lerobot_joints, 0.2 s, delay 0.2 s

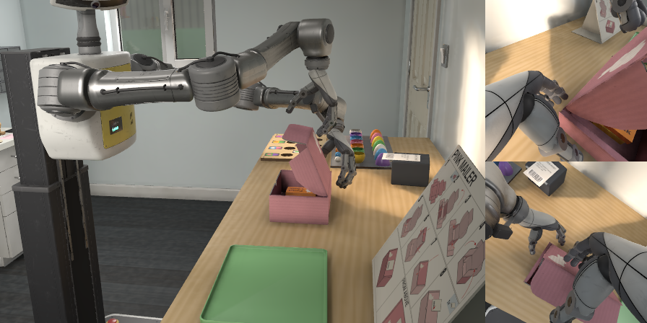R joints 89 25 -57 77 88 -101 72, 657 43 1081, -58 9 -81, 81 1 -58, 86, tips 10 0 133, 25 102 136, 6 102 135, -11 103 131. L joints 63 43 -54 80 98 -61 18, 713 105 901, -44 -38 -82, -81 56 18, 90, tips 10 2 134, 24 -104 136, 6 -104 135, -11 -105 131. Torso joints 692. Base. Camera 756 -1295 1347, -20 94 -28, 98 20 -3
{"right_j1.pos": 89.2, "right_j2.pos": 25.4, "right_j3.pos": -56.6, "right_j4.pos": 77.2, "right_j5.pos": 87.8, "right_j6.pos": -101.3, "right_j7.pos": 71.9, "right_grip.pos": 83, "right_thumb_x.pos": 10.4, "right_thumb_y.pos": 0.2, "right_thumb_z.pos": 133.4, "right_index_x.pos": 24.9, "right_index_y.pos": 102.0, "right_index_z.pos": 135.5, "right_middle_x.pos": 6.4, "right_middle_y.pos": 102.0, "right_middle_z.pos": 135.4, "right_ring_x.pos": -11.4, "right_ring_y.pos": 102.8, "right_ring_z.pos": 131.2, "left_j1.pos": 62.6, "left_j2.pos": 43.3, "left_j3.pos": -54.2, "left_j4.pos": 79.9, "left_j5.pos": 97.7, "left_j6.pos": -60.8, "left_j7.pos": 18.3, "left_grip.pos": 87, "left_thumb_x.pos": 9.9, "left_thumb_y.pos": 2.4, "left_thumb_z.pos": 134.1, "left_index_x.pos": 24.5, "left_index_y.pos": -103.9, "left_index_z.pos": 135.6, "left_middle_x.pos": 6.5, "left_middle_y.pos": -104.4, "left_middle_z.pos": 135.3, "left_ring_x.pos": -11.0, "left_ring_y.pos": -104.9, "left_ring_z.pos": 131.4, "t1.pos": 691.5, "forward.pos": 0.0, "left.pos": 0.0, "turn_left.pos": 0.0}

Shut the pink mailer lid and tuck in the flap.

{"right_j1.pos": 90.0, "right_j2.pos": 24.2, "right_j3.pos": -58.8, "right_j4.pos": 76.1, "right_j5.pos": 87.9, "right_j6.pos": -99.0, "right_j7.pos": 72.3, "right_grip.pos": 83, "right_thumb_x.pos": 10.1, "right_thumb_y.pos": -0.2, "right_thumb_z.pos": 133.6, "right_index_x.pos": 25.0, "right_index_y.pos": 102.1, "right_index_z.pos": 135.5, "right_middle_x.pos": 6.4, "right_middle_y.pos": 102.1, "right_middle_z.pos": 135.4, "right_ring_x.pos": -11.4, "right_ring_y.pos": 103.1, "right_ring_z.pos": 131.2, "left_j1.pos": 62.5, "left_j2.pos": 43.3, "left_j3.pos": -54.3, "left_j4.pos": 80.0, "left_j5.pos": 97.4, "left_j6.pos": -60.6, "left_j7.pos": 18.4, "left_grip.pos": 87, "left_thumb_x.pos": 9.7, "left_thumb_y.pos": 2.3, "left_thumb_z.pos": 134.1, "left_index_x.pos": 24.5, "left_index_y.pos": -104.0, "left_index_z.pos": 135.6, "left_middle_x.pos": 6.5, "left_middle_y.pos": -104.5, "left_middle_z.pos": 135.3, "left_ring_x.pos": -11.0, "left_ring_y.pos": -105.0, "left_ring_z.pos": 131.3, "t1.pos": 692.7, "forward.pos": 0.0, "left.pos": 0.0, "turn_left.pos": 0.0}
